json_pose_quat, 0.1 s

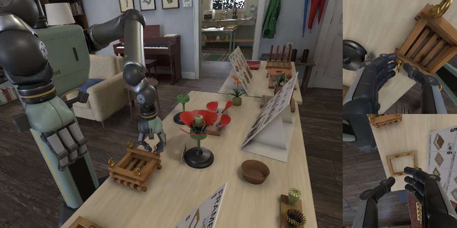R 527 -372 321, 0 0 -100, 99 -12 0, 20, tips 0 -20 145, 23 18 147, 0 18 146, -23 18 147. L 556 -48 109, 0 1 -100, -88 -47 0, 15, tips 0 17 145, 23 -15 146, 0 -17 147, -23 -16 146. Base. Camera 919 -588 607, -39 79 -48, 91 41 -7
{"right": {"position": [0.527, -0.372, 0.321], "rotation": [0.000, 0.747, 0.665, 0.000], "gripper": 0.020, "thumb": [0.000, -0.020, 0.145], "index": [0.023, 0.018, 0.147], "middle": [0.000, 0.018, 0.146], "ring": [-0.023, 0.018, 0.147]}, "left": {"position": [0.556, -0.048, 0.109], "rotation": [0.002, -0.856, 0.517, 0.002], "gripper": 0.015, "thumb": [0.000, 0.017, 0.145], "index": [0.023, -0.015, 0.146], "middle": [0.000, -0.017, 0.147], "ring": [-0.023, -0.016, 0.146]}, "base": [0.000, 0.000, 0.000]}

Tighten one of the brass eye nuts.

{"right": {"position": [0.526, -0.372, 0.321], "thumb": [0.000, -0.019, 0.145], "ring": [-0.023, 0.018, 0.146]}, "left": {"position": [0.555, -0.049, 0.110], "gripper": 0.020, "thumb": [0.000, 0.020, 0.145], "index": [0.023, -0.018, 0.146], "middle": [0.000, -0.018, 0.147], "ring": [-0.023, -0.018, 0.146]}}
